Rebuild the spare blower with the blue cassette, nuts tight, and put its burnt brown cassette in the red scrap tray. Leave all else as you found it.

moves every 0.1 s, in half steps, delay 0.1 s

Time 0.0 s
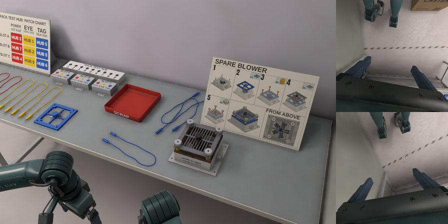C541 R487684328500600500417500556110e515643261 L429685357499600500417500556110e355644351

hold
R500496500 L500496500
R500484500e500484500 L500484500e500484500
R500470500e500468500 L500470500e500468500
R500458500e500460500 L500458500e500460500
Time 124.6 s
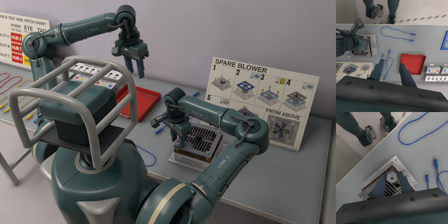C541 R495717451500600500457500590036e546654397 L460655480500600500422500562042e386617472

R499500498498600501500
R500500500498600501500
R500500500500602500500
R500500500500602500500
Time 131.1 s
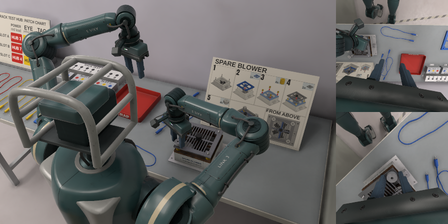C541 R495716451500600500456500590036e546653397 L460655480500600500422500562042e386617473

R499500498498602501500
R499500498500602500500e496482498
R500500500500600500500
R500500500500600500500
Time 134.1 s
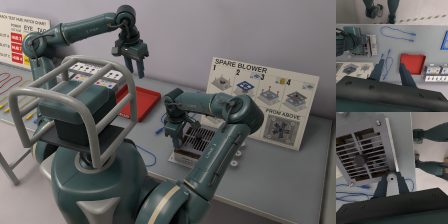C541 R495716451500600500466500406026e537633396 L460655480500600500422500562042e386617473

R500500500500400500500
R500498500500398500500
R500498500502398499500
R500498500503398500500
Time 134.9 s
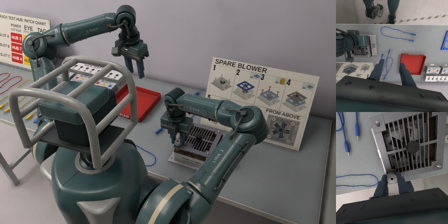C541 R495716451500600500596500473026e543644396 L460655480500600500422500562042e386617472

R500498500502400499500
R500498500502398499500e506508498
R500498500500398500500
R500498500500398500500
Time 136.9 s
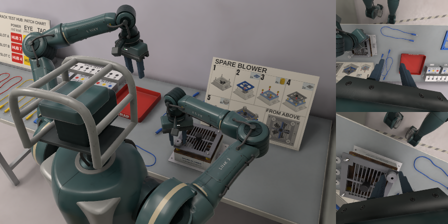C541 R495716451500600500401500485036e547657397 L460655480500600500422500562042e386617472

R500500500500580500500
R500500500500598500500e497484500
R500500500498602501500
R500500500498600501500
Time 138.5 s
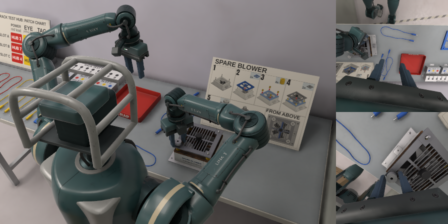C541 R495716451500600500596500527036e544647396 L460655480500600500422500562042e386617472

R500500500498602501500
R500500500498600501500
R500500500500600500500e490476500
R500500500499602498500
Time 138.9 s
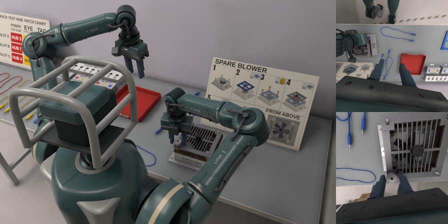C541 R495716451499600500592501461036e544645396 L460655480500600500422500562042e386617472

R500500500498602501500
R500500500498602501500
R500500500500600500500
R500500500500600500500
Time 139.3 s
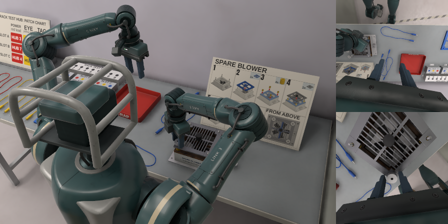C541 R495716451500600500529500404036e541639396 L460655480500600500422500562042e386617473

R500500500498602501500
R500500500498602501500e483474500
R500500500500594500485
R500500500500560500500
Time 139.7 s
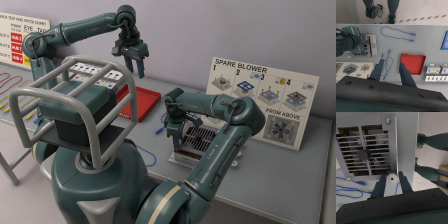C541 R495716451500600500463500407036e539635396 L460655480500600500422500562042e386617473

R500500500500526500500
R500500500500508500500
hold
R500500500500500500492
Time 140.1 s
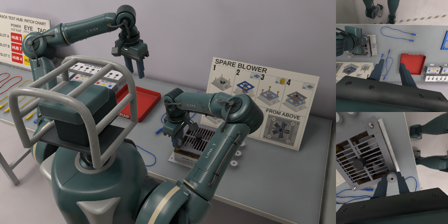C541 R495716451500600501445501416026e537632396 L460655480500600500422500562042e386617472

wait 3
R500500500500456500500
R500500500500414500500
R500500500500400500500
R500500500500400500500
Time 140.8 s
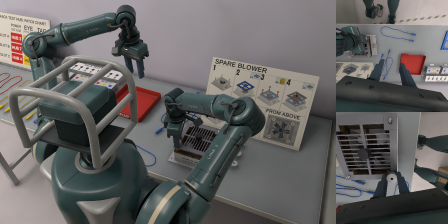C541 R495716451500600500493500400026e540636396 L460655480500600500422500562042e386617472

R500498500500398500500
R500498500502398499500
R500498500502398499500
R500498500502400499500e507514500
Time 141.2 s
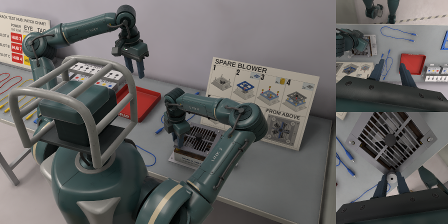C541 R495716451500600500558500418026e542640396 L460655480500600500422500562042e386617472

R500498500501398502500
R500498500500398500500
R500498500502400499500
R500498500501400502500
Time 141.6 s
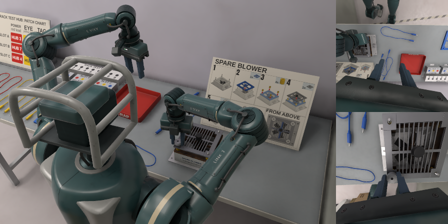C541 R495716451500600500600500492026e544646397 L460655480500600500422500562042e386617472

R500498500501398502500e506510498
R500498500503398500500
R500498500502398499500
R500498500500398500500
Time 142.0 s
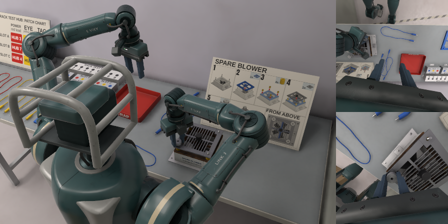C541 R495716451500600500577500564026e545649397 L460655480500600500422500562042e386617472

R500498500500398500500
R500498500502398499500
R500496500502398499500
R500496500502398499500
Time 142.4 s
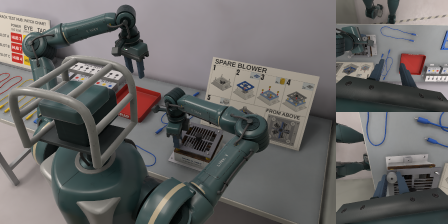C541 R495716451500600500519500598026e546651397 L460655480500600500422500562042e386617472

R501496502500398500500e502502499
R501496502501400502500
R501496502503400500500
R501494502502398499500
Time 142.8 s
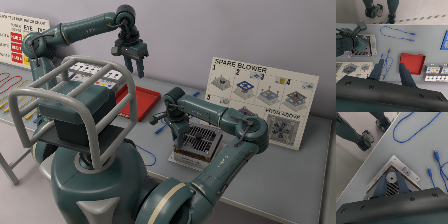C541 R495716451500600499438500578026e546654397 L460655480500600500422500562042e386617472

R501494502502398499500
R501494502503398500500
R501494502503400500500
R500498500502406499500
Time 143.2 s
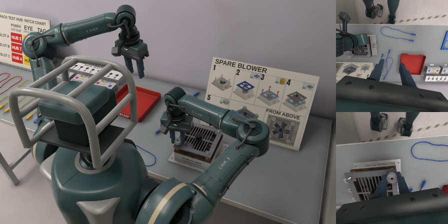C541 R495715451500600500401500512026e547657397 L460655480500600500422500562042e386617472

R500500500499442498500
R500500500500480500500
hold
hold
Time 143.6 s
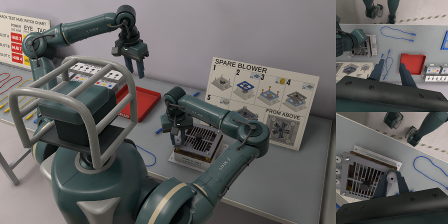C541 R495715451500600500401500486026e547658397 L460655480500600500422500562042e386617472

R500482500500506500500e497482500
R503462498500518500500
R516452491500548500500
R532456482497578500500
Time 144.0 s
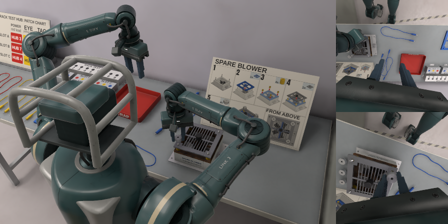C541 R496708450500600501400500504026e548653395 L460655480500600500422500562042e386617473

R553472471498590501500
R572490463500592500500
R581502459498594501500e545490428
R581504459498594501500
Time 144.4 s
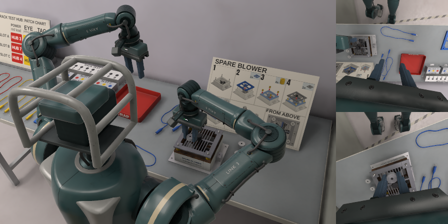C541 R511705442500600500427500568026e556649383 L460655480500600500422500562042e386617473

R581502459500594500500
R583504458499588498500
R587508457497560500500
R587518457500528500500
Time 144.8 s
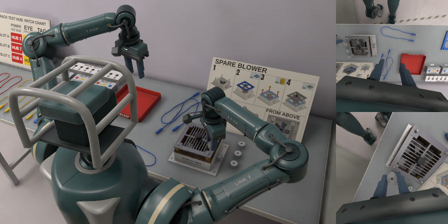C541 R529706433500600500479500598026e563650366 L460655480500600500422500562042e386617472

R572546463500510500500
R552574473e514530461
R528594487
R508598497
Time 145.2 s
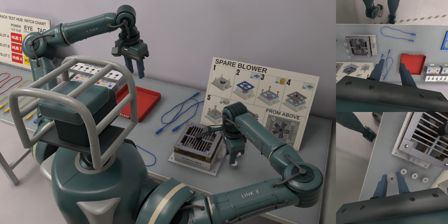C541 R541721427500600499484501599026e567657357 L460655480500600500422500562042e386617472

R500590500
R500574500
R498552501
R498534501500500500516
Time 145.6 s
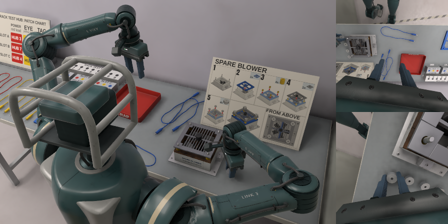C541 R541738426500600499483501599026e567665359 L460655480500600500422500562042e386617472

R500516500
hold
hold
hold
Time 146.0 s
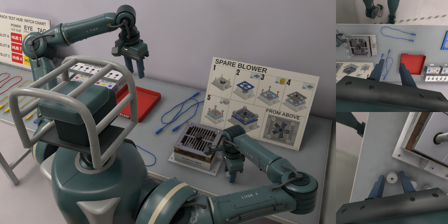C541 R541740426500600499483501599042e567666359 L460655480500600500422500562042e386617472

hold
R500474500
R500444500
R500418500e501462487
R498404501e497450492
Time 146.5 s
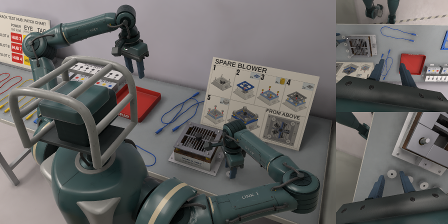C541 R541729426500600500484500599042e567661358 L460655480500600500422500562042e386617472

R493398510500500500500
R482404520
R461430545500504500500
R442460566500512500500
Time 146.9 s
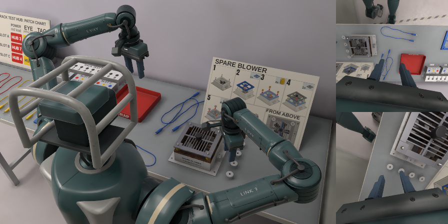C541 R537709432500600500485500599042e565652363 L460655480500600500422500562042e386617472

R431480579498530501500
R431488582498546501500
R431496582500554500500e448480589
R434506577502556499500
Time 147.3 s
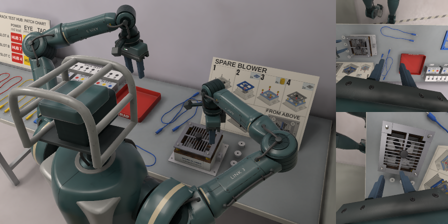C541 R522706450500600499516501599042e555648383 L460655480500600500422500562042e386617472

R454528553500550500500
R478552528501540502500
R495554511503522500500
R498542501
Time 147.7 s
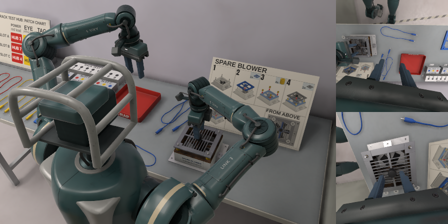C541 R515714458500600499544500590042e550651392 L460655480500600500422500562042e386617472

R500522500
R502508499500500500500
hold
R500500500
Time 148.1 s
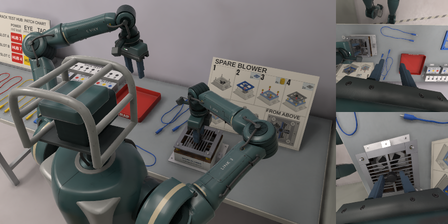C541 R515717458500600500544500590042e550652392 L460655480500600500422500562042e386617472

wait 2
R499500498501500502472
hold
R500500500500500500500
hold
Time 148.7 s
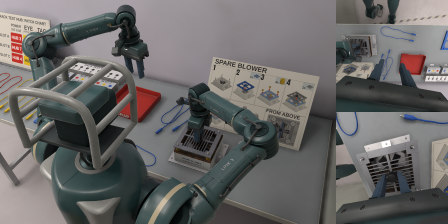C541 R515717457500600500544500590024e550653392 L460655480500600500422500562042e386617472

hold
hold
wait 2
R500484500
R500468500 L503502498500500500492
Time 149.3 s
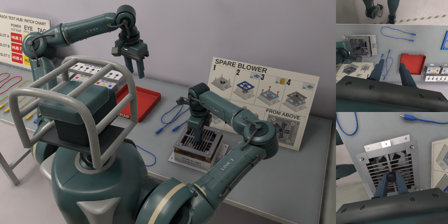C541 R515716457500600500544500590023e550652392 L460655480500600500422500562042e386617472

R500458500 L521514485
R508456497 L544530468
R533454491 L563544457e552486497
R564458483 L573550450e563486494
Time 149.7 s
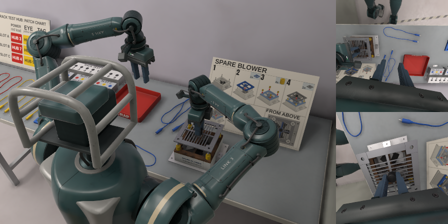C541 R518707457500600500544500590023e551648389 L469661474500600500422500562034e393616472

R588474479 L576552448e571490496
R600496475 L576554448e575494495
R605506474 L576554448e579498493
R606506473 L576552448e582504488
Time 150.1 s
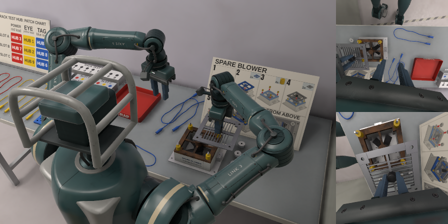C541 R539704451499600500544500590023e558649379 L486673463500600500422500562034e410614471

R606506473 L576552448e584508484
R606506473 L576552448e585512481
R606504473 L576552448500500500500e585516478
R606504473500500497500 L574554449e586520473
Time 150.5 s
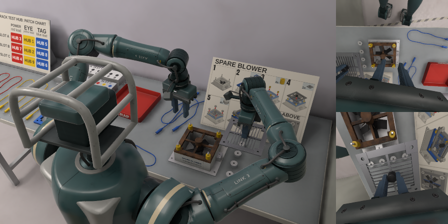C541 R563706445499600500544501590023e562651370 L502685451499600500422500562034e430617467

R605506474 L574554449e582526470
R605506474 L573552450e580532467
R605504474 L566550455e571534469
R603504475 L553550464e557532474
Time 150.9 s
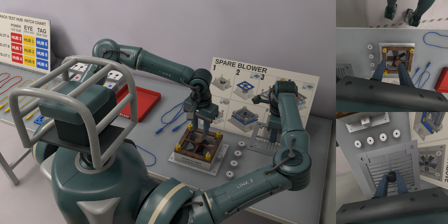C541 R583707440499600500544501590023e564653368 L517696441499600500422499562034e444621461

R582504480 L530540481e534522485
R557502486 L509526496e512512496
R528498495 L498512501
R508498497
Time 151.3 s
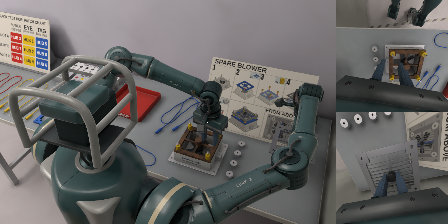C541 R600708435500600500544501590023e563656370 L522704437500600500422500562034e452627458

L500500500
hold
L500504500
L497530500
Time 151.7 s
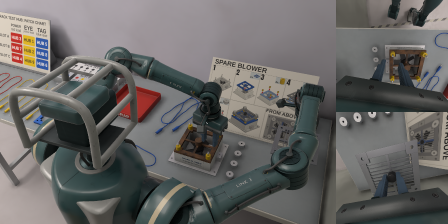C541 R600708435500600500544500590023e563656370 L522704437500600500422500562034e452627458

L496558498
L496568498
L496566498
L497556500
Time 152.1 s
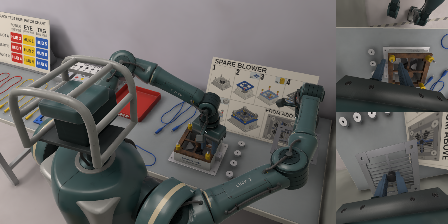C541 R600708435500600500544500590023e563656370 L521718437500600500422500562034e455633459

L500542500e512516499
L500524500e506506498
R500500500 Le502502499
hold
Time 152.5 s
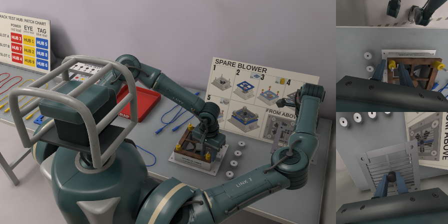C541 R600708435500600500544500590023e563655370 L521724437500600500422500562034e457635459

hold
hold
L500500500500500500478
hold
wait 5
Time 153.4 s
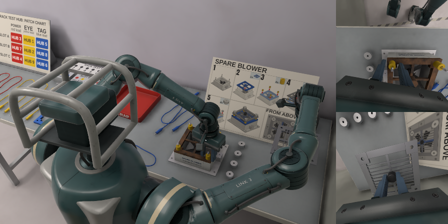C541 R600708435500600500544500590023e563656370 L521724437500600500422500562025e457635459

hold
hold
hold
L500498500500500500494
hold
hold
L500500500
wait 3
L500478500
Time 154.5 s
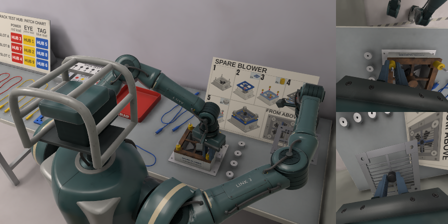C541 R600708435500600500544500590023e563656370 L521723437500600500422500562016e457635459

L500454500
L497442500
L492440503
L472446520500498500500e462464512
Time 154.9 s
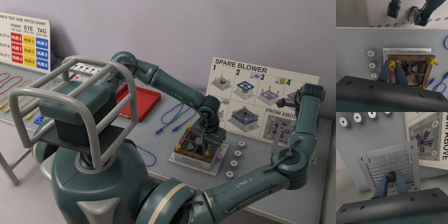C541 R600708435500600500544500590023e563656370 L521714437500600500422500562016e453630459

L446460539e441462528
R498498501 L426480551e429470541
L418500557498498501500e424480545
L417508560
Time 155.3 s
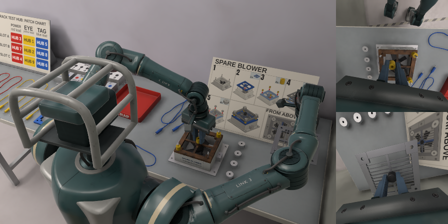C541 R600708435500600500544500590023e563656370 L508707446501600500421500562016e438623467

L416508558500498500500
L416508558
L416512558501498502500e422498529
L420522557e423514533
